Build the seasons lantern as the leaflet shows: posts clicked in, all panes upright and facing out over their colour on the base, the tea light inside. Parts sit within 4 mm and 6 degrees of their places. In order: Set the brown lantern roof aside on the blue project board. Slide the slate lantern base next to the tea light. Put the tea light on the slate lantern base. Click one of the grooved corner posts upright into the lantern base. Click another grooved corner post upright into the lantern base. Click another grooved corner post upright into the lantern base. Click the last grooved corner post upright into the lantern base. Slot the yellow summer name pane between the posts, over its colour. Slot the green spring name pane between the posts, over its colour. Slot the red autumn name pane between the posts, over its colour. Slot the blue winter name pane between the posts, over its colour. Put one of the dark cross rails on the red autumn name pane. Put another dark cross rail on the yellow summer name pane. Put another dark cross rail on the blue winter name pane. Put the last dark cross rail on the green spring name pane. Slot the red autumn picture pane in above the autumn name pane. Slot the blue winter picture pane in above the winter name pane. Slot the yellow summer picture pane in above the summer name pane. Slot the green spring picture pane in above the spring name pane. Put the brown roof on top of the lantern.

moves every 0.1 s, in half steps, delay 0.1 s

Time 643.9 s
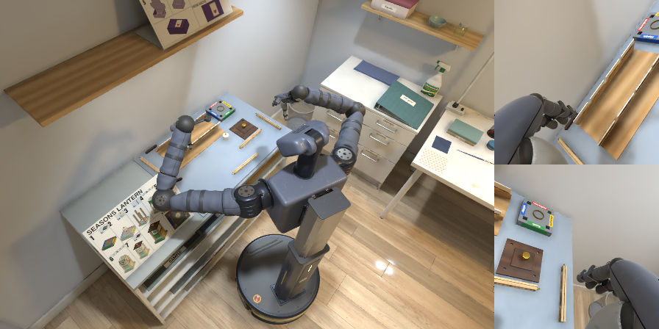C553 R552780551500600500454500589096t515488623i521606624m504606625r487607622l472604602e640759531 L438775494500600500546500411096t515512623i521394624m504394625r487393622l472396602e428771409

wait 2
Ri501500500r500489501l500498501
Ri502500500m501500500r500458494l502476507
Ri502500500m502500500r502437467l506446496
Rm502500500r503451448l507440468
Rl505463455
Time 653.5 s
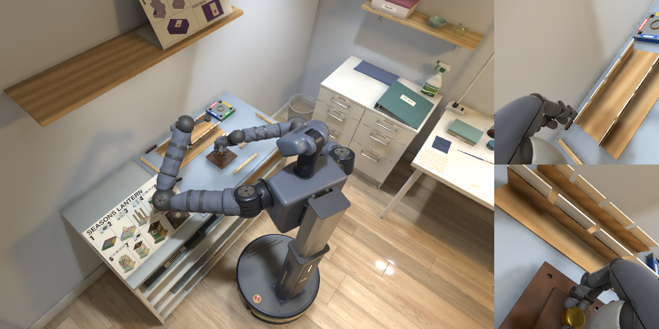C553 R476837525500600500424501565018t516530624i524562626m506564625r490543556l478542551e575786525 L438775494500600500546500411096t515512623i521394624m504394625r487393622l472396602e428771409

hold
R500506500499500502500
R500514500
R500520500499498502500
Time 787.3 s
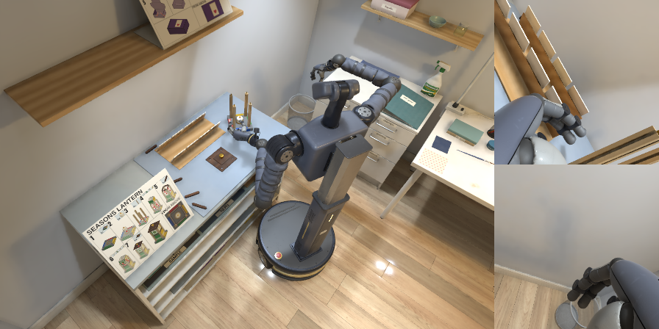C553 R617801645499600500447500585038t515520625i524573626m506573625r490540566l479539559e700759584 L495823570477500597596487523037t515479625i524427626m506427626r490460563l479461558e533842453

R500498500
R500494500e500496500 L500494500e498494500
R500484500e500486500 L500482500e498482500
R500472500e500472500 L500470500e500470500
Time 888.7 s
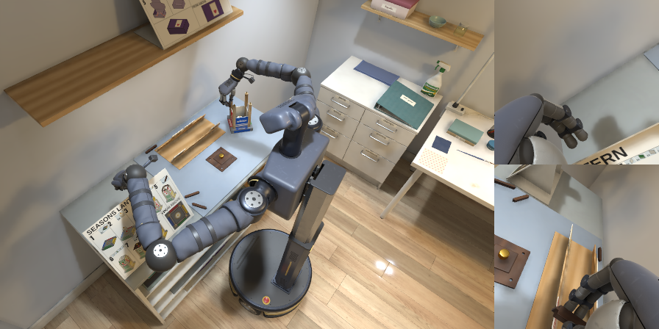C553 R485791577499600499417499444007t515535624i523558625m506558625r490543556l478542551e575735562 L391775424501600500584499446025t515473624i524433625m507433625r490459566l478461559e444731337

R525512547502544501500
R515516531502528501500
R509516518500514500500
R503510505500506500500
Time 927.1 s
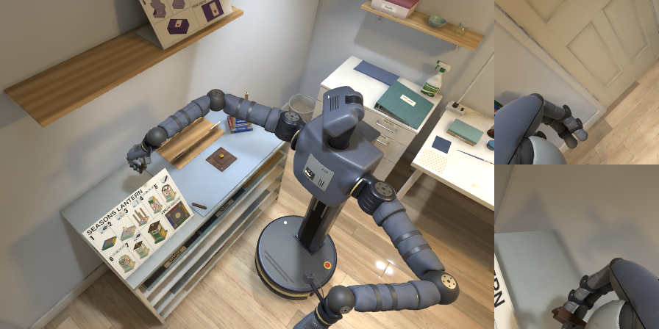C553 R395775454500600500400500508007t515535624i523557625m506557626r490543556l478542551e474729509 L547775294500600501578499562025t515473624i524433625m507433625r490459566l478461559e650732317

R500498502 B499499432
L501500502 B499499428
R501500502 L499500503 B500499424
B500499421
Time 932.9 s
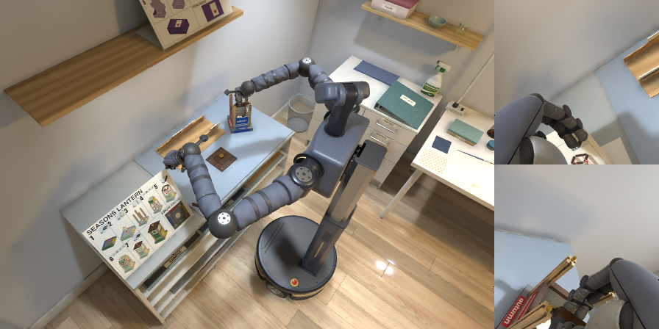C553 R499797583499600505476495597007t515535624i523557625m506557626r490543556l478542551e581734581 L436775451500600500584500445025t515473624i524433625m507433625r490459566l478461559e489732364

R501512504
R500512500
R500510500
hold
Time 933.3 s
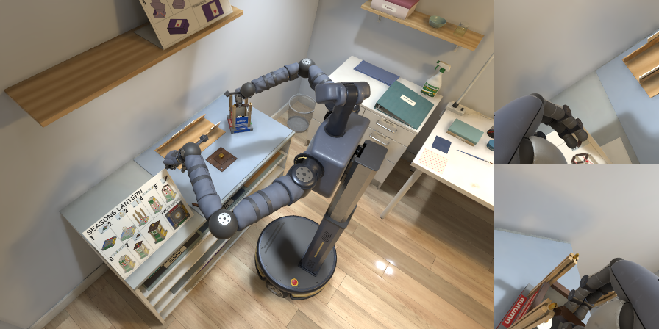C553 R499799583499600505476495597007t515535624i523557625m506557625r490543556l478542551e581735581 L436775451500600500584500445025t515473624i524433625m507433625r490459566l478461559e489732364

hold
hold
R500498502
R500492502
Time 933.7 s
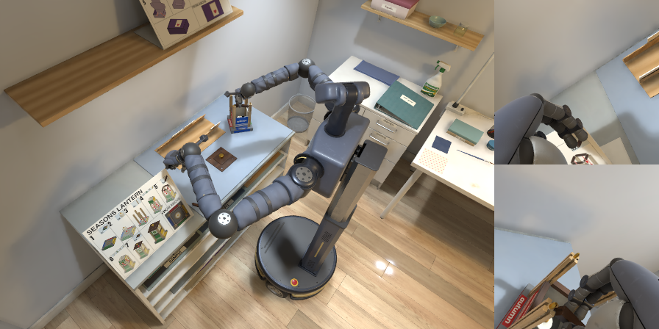C553 R499799583499600505475495597007t515534624i523557625m506557625r490543556l478542551e581735581 L436775451500600500584500445025t515473624i524433625m507433625r490459566l478461559e489732364

R500484500
R500476498
R500474498
R500480500
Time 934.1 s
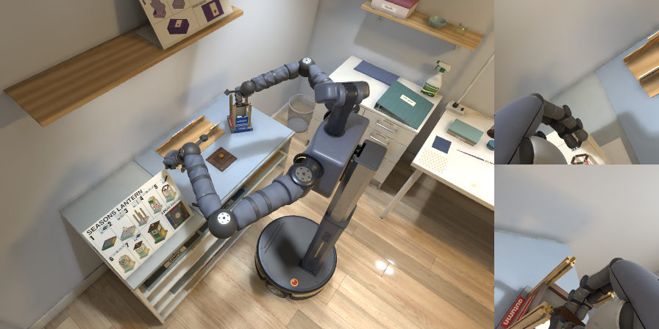C553 R499797583499600505476495597007t515534624i523557625m506557625r490543556l478542551e582734581 L436775451501600500584499446025t515473624i524433625m507433625r490459566l478461559e489732364

R500490500
hold
hold
hold
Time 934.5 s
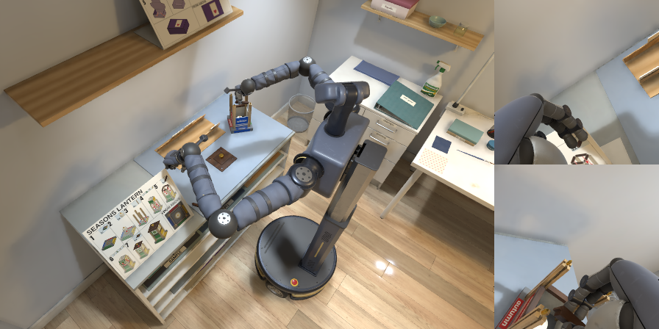C553 R499794583499600505476495597007t515534624i523557625m506557625r490543556l478542551e582733581 L436775451500600500584500446025t515473624i524433625m507433625r490459566l478461559e489732364

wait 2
R500500500503496492500
R498502498506494487500
R497508495508494485500
R497516495508494485500e474498486
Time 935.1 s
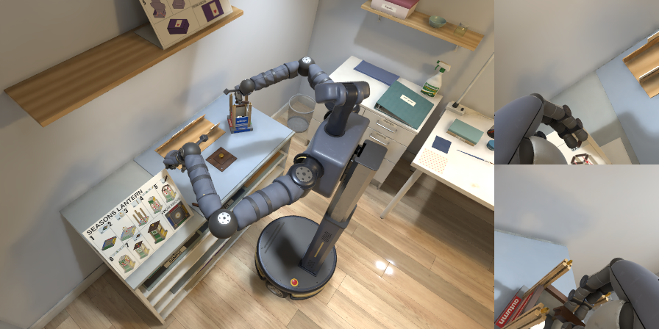C553 R499794583504600507473494596007t515534624i523557625m506557625r490543556l478542551e580733580 L436775451500600500584500445025t515473624i524433625m507433625r490459566l478461559e489732364

R498518498e485500492
R500516502e494502497
R501514504500500500500
R501512504
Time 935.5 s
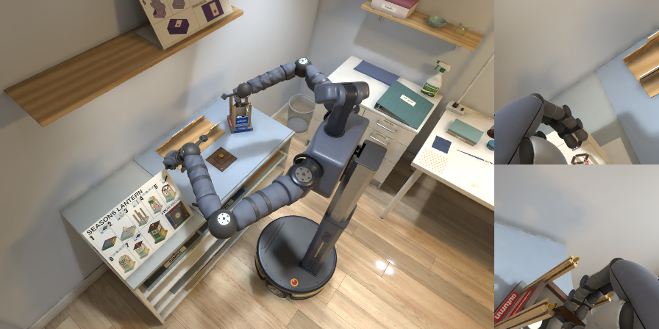C553 R499797583510599511470492595007t515534624i523557625m506556625r490543556l478542551e577733579 L436775451501600500584500445025t515473624i524433625m507433625r490459566l478461559e489732364

R502512502
R500516500
hold
R502514502
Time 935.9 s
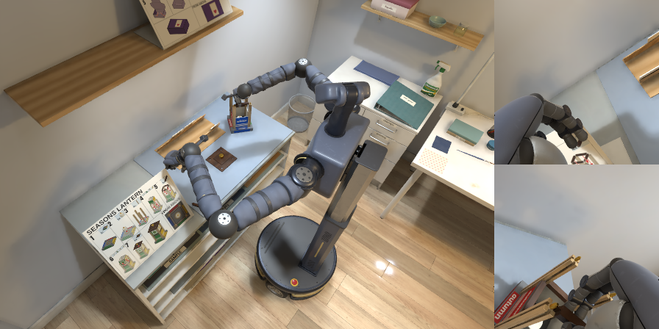C553 R499798583510599512470492595007t515534624i523557625m506556624r490543556l478542551e576733579 L436775451500600500584500446025t515473624i524433625m507433625r490459566l478461559e489732364

hold
hold
R502508500
R502500500m500495498
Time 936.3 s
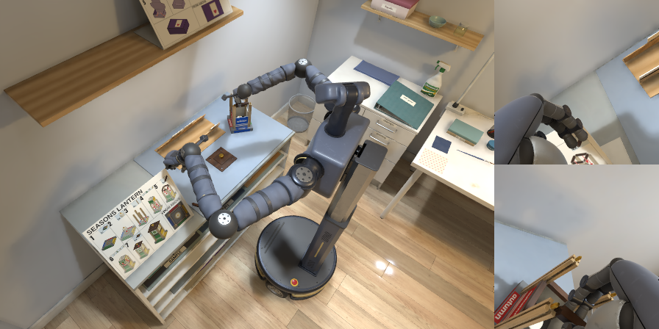C553 R499799583510599511470492595007t515534624i523557625m506556624r490543556l478542551e576734579 L436775451500600500584500445025t515473624i524433625m507433625r490459566l478461559e489732364

R502490502
R502482500
R500476498
R500480498
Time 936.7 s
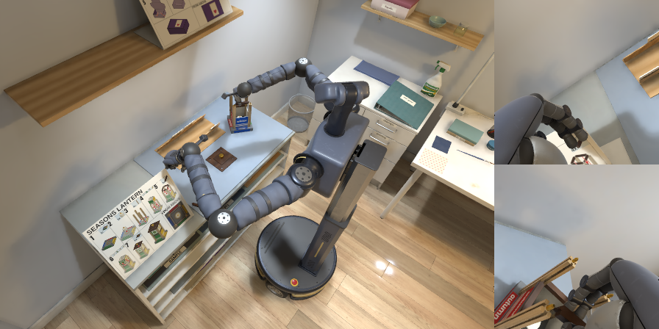C553 R499796583510599511470493595007t515534624i523557625m507557625r490543556l478542551e577733579 L436775451501600500584499446025t515473624i524433625m507433625r490459566l478461559e489732364

R500488500
R500496500
hold
hold
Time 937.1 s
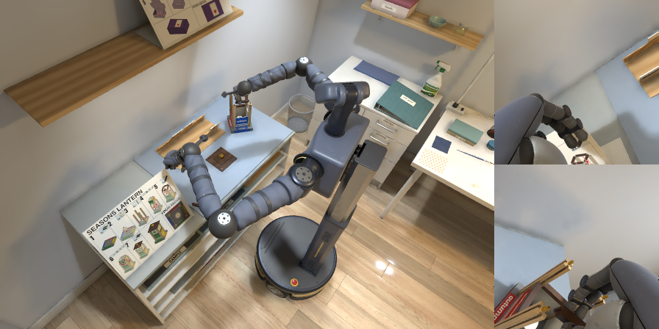C553 R499794583510599511470492595007t515534624i523557625m507557625r490543556l478542551e577732579 L436775451500600500584500446025t515473624i524433625m507433625r490459566l478461559e489732364

hold
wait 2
R500506500500502498500
R500514498500506498500
R502520498502508498500
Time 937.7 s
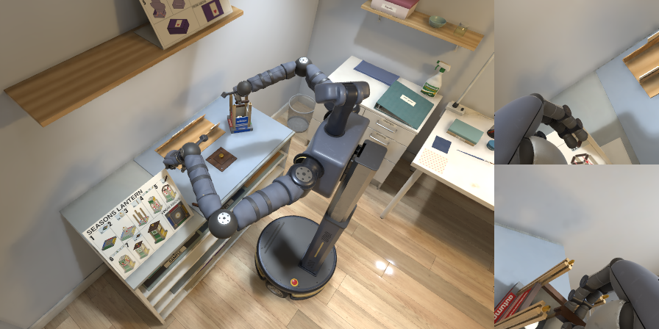C553 R499794583511599511470492595007t515534624i523557625m507557625r490543556l478542551e577732579 L436775451500600500584500445025t515473624i524433625m507433625r490459566l478461559e489732364

R502520502502506498500
R501518504
R499514504
R500512502
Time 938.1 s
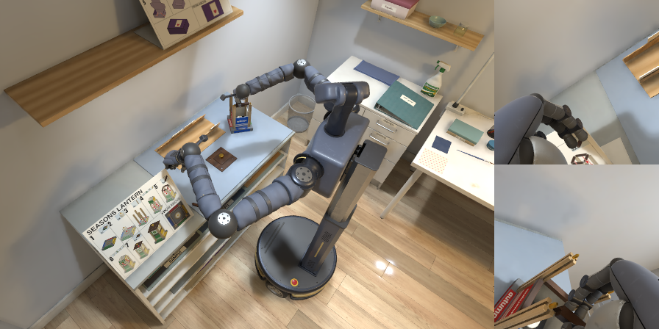C553 R499799583513599512474492596007t515534624i523557625m507557625r490543556l478542551e575734578 L436775451500600500584500445025t515473624i524433625m507433625r490459566l478461559e489732364

R500510500
hold
R500502500
hold
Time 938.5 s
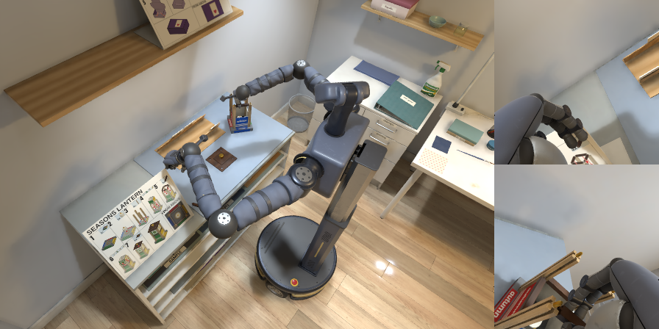C553 R499801583513599512474492596007t515534624i523557625m507557625r490543556l478542551e575735578 L436775451500600500584500446025t515473624i524433625m507433625r490459566l478461559e489732364

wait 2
R500510500
R502520500497500504500
R504538501490500513500e517514510
R506552503485500522500
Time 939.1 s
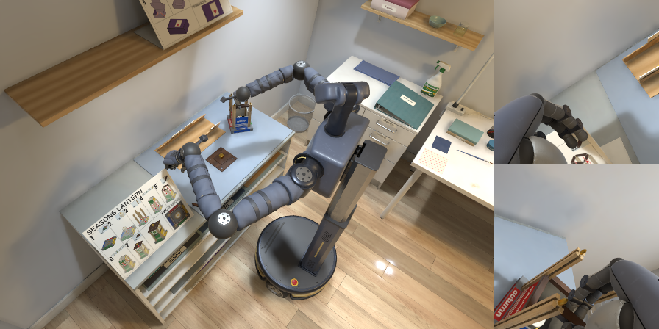C553 R499804583510599510474493596007t515534624i523557625m507557625r490543556l478542551e575736578 L436775451501600500584500446025t515473624i524433625m507433625r490459566l478461559e489732364

R506560503487500518500
R504562501494500511500
R500556500
R500548500
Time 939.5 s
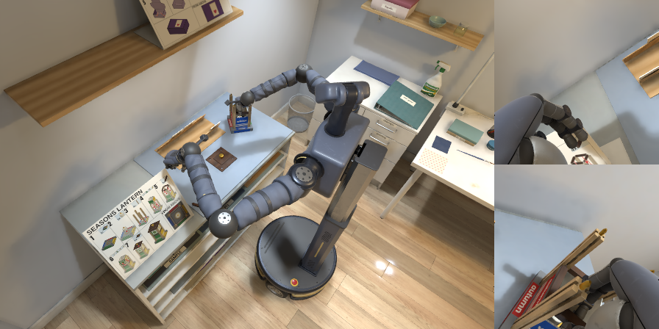C553 R500816583499600503475497597007t515534624i523557625m507557625r490543556l478542551e580743580 L436775451500600500584500445025t515473624i524433625m507433625r490459566l478461559e489732364

R500532500
R502518498
R502506500
hold
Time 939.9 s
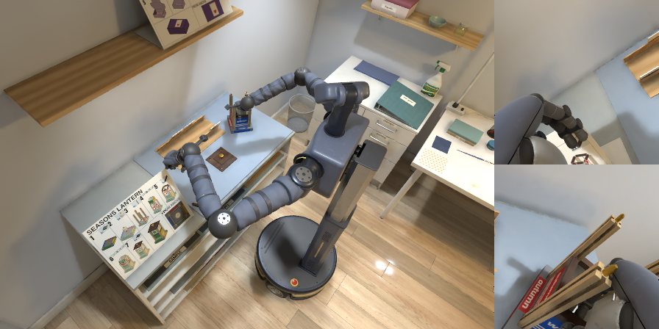C553 R499822583499600503475497597007t515534624i523557625m507556624r490543556l478542551e579747580 L436775451500600500584500446025t515473624i524433625m507433625r490459566l478461559e489732364

hold
R500502500
hold
hold
Rt501515495i499494498m499496499
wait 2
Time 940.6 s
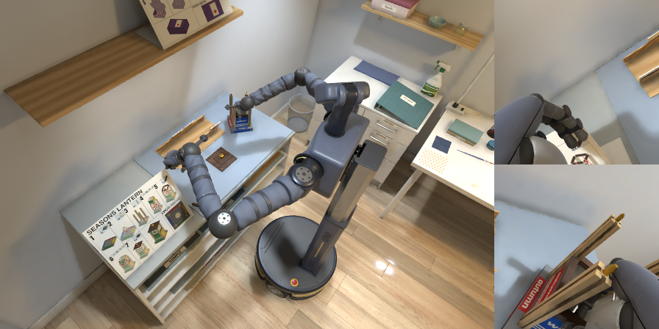C553 R499822583499600503475497597007t515535624i524557625m506557625r490543556l478542551e579747579 L436775451500600500584500445025t515473624i524433625m507433625r490459566l478461559e489732364

Rt501512496 L504502501500506500500t500502500i500498500m500498500
R502500500t501506498i500497499m500498499 L508506499500516500500i500497500m500497500
Rt500499500i500501500m501500500 L517514496500530500500t500502500
R502498500t500498500i500502500m500502500 L523522495500542500500
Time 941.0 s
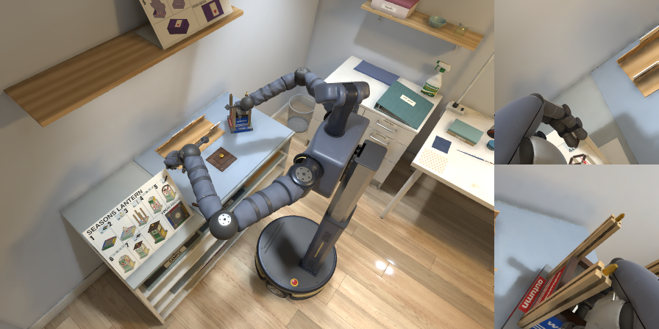C553 R499822583499600503475497597008t515534624i524558625m506557625r490543556l478542551e579747579 L437776451500600500579499439029t515475624i524431625m507431625r490459566l478461559e489732363

R502490500t500497500i500503500m500503500e502486502 L529532494500550500500
R502480500t500497500i500504500m500504500 L531538492500554500500
R504460499t500494500i500508500m500508500r500499502l500499501 L531546492502558500500
R504440499r500498506l501498505 L531550492502558500500
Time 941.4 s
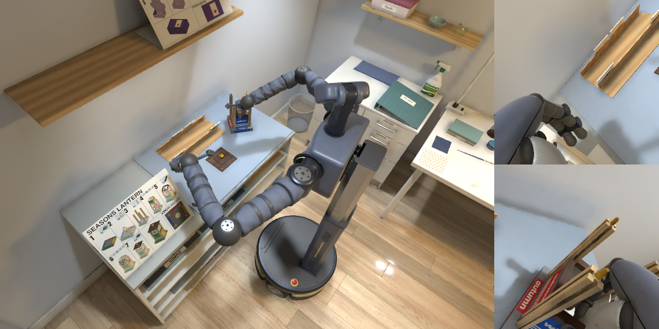C553 R500820583499600503475497597014t515531624i524561625m506560625r490543556l478542551e579745580 L442782450500600499556499417030t515476624i524430625m507430625r490459566l478461559e492735359

R502416500r500499504l500499503 L531560494500558500500
R504404501498500500500r500497504l501499505e517454508 L531570492500558500500
R510398503498498500500m500501500r500498504l501499504e519450509 L531580492500558500500
R519400509498496500500e535452513 L531586494500556500500
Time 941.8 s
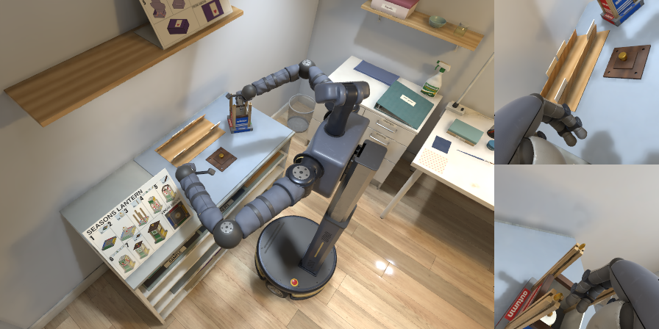C553 R501804583499600503475497597025t515527624i524567625m506567625r490541561l478540555e583737582 L449795448501600500516500401030t515476624i524430625m507430625r490459566l478461559e493738358

R537412521498488500500r500500502l500500502e554458518 L529592496500550500500
R558426532498482498500r500500502l500500501 L523596495500542500500
R577442541498478498500 L519600497500532502500
R584450546498474500500r500501501 L512602498500520502500e484530528
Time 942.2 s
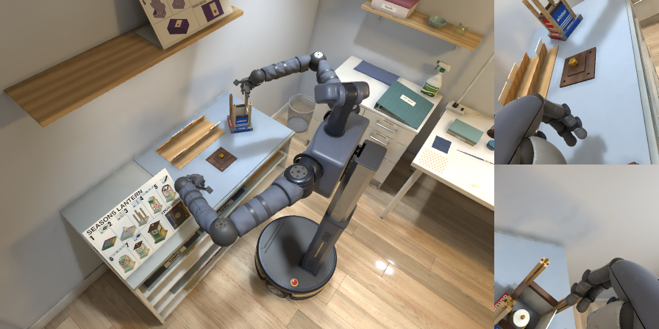C553 R510783588500600502465498594026t515526624i524567625m506568625r490539565l479539559e594728586 L455817447501600500477500403030t515476624i524430625m507430625r490459566l478461559e490743363

R585460544496474499500r500501501 L508598499500512500500e486530528
R575470541498478500500 L504586499500508500500e488532527
R554482530498484498500 L502564498e493526519
R534492519498488498500 L500540498
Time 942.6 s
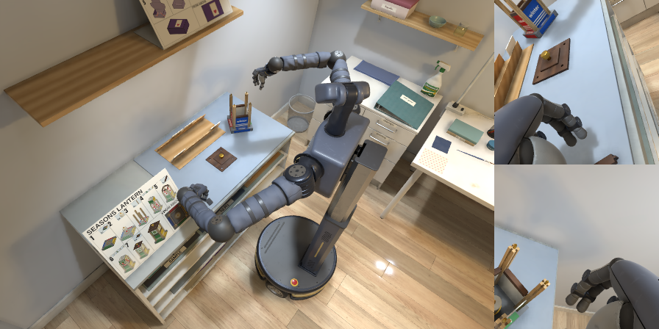C553 R527776597500600500450499586026t515526624i524567625m506568625r490540566l479539559e618728589 L457837447501600500468500405030t515476624i524430625m507430625r490459566l478461559e487750369

R515496508 L498518500
R506500503
hold
hold
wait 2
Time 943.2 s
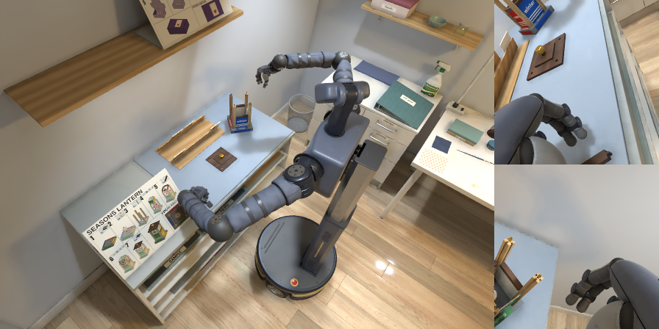C553 R530775599500600500446501584026t515526624i524567625m506568625r490540566l479539559e624728588 L457840447500600500469500405030t515476624i524430625m507430625r490459566l478461559e486753370

L500498502
hold
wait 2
L500508500t500494500i500504500m500505500
L500518498
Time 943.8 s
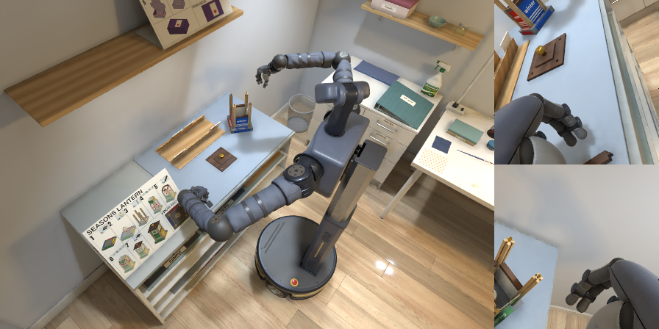C553 R530775599500600500446501584026t515526624i524567625m506568625r490540566l479539559e624728588 L457840447500600500468500405030t515476624i524430625m507431625r490459566l478461559e486753370

L500528498t500495500i500504500m500505500
L500532498t500496500i500505500m500505500
L498530500502500502500t500496500m500505500
L498522500t500496500i500505500m500506500
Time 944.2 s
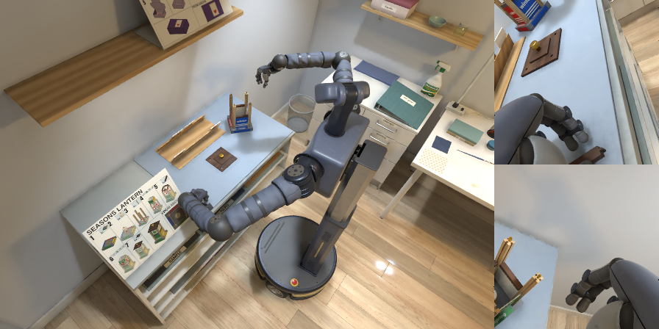C553 R530775599500600500446501584026t515526624i524567625m506568625r490540566l479539559e624728588 L457846447501600500468500405017t515469624i524437625m507438626r490459566l478461559e486755372

L500512498t500496500i500505500m500506500
Lt500496500i500505500m500506500
Lt500501500i500505500m500500499
Lt500496499i499501500m500503499
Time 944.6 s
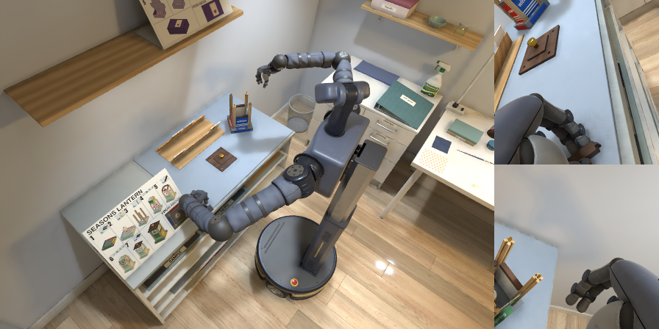C553 R530775599500600500446501584026t515526624i524567625m506568625r490540566l479539559e624728588 L457848447500600500469500405009t515466625i524441626m507443626r490459566l478461559e486757373

Lt501490497i499503499m499505498r500500498l501500499
Lt501484495i498505498m499507497r500500497l501500497
Lt502484494i499506497m499508496
Lt502484495i499507497m500509496r500500497l501500497
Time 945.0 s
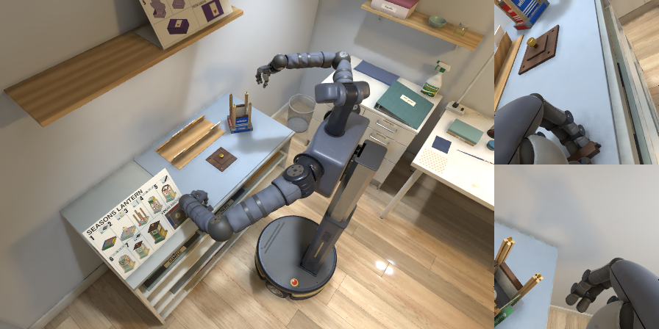C553 R530775599500600500446501584026t515526624i524567625m506568625r490540566l479539559e624728588 L457849446500600500468500405007t515465624i524442626m506443626r490459564l479461558e486757373

Lr500500497
Lt501485495l501500498
L500498500r500500497l500500498
L500488500
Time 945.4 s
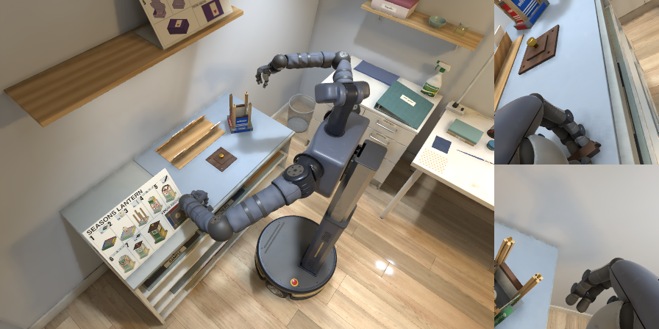C553 R530775599500600500446501584026t515526624i524567625m506568625r490540566l479539559e624728588 L457849447500600500469500405007t515465624i524442625m507443626r490460561l479461555e486757373

L500474500r500499497l500500498
L500450500
L500426500e501462482
L500402500r500499498l500499499
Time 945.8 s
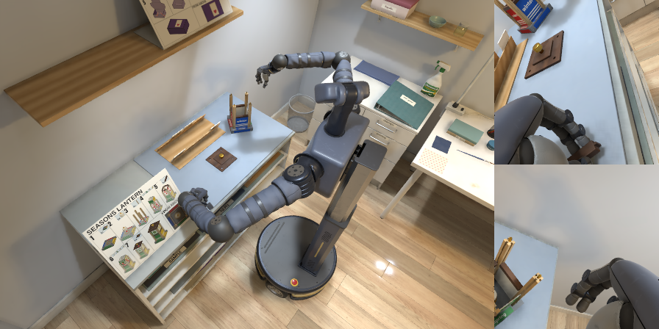C553 R530775599500600500446501584026t515526624i524567625m506568625r490540566l479539559e624728588 L457843446500600500468500405007t515465624i524442625m507443626r490459558l479461553e487755370

L500390500
L500384500
L500384500r499499499l500499499
L500392500
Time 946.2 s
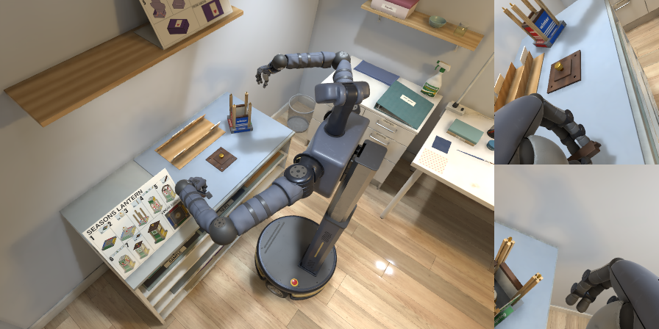C553 R530775599500600500446501584026t515526624i524567625m506568625r490540566l479539559e624728588 L457817447499600500469500405007t515465624i524442625m507443626r490458556l478460552e489745364

L500406500e506472489
L500432502
L500456500
L500480500
